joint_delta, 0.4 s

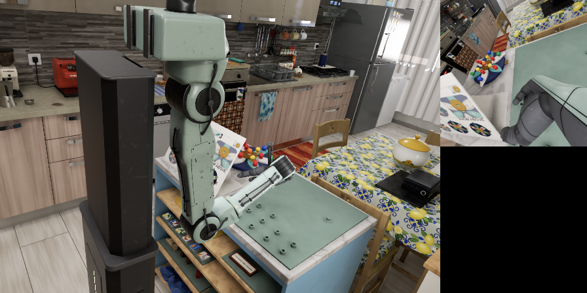R joints 0 2 115 42 -95 41, 487 202 143, -34 80 -50, 86 6 -50, 38, tips 20 17 149, 20 96 150, 8 52 90, -14 48 80. Torso joints 737. Base. Camera -307 -632 812, 55 72 -43, 82 -56 11

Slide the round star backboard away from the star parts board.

done
